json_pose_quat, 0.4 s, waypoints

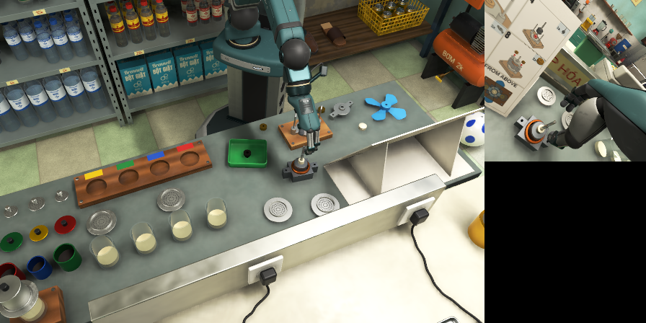R 553 414 953, -1 -1 -100, 78 63 -1, 51, tips 15 14 124, 23 80 125, 6 80 125. Base. Camera 1287 560 1784, -56 -26 -79, -42 91 0
{"arm": {"position": [0.553, 0.414, 0.953], "rotation": [0.001, -0.433, -0.902, 0.004], "gripper": 0.051, "thumb": [0.015, 0.014, 0.124], "index": [0.023, 0.080, 0.125], "middle": [0.006, 0.080, 0.125]}, "base": [0.000, 0.000, 0.000]}

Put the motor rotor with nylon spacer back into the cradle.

{"arm": {"position": [0.553, 0.413, 0.936], "rotation": [-0.001, -0.433, -0.901, 0.003], "gripper": 0.052}}
